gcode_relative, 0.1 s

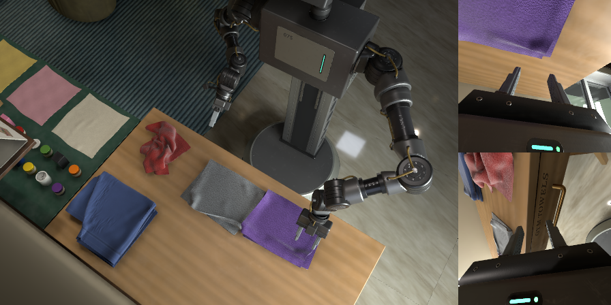R 322 -282 837, 71 1 -70, -67 -31 -68, 46. L 601 315 932, 46 3 -89, -5 100 1, 56. Base. Camera 1091 356 2482, -37 -27 -89, -54 84 -3

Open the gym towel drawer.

T1 G91 G1 X-4.5 Y-0.3 Z-14.7 A2.6 B-0.4 C-2.7 S46.2
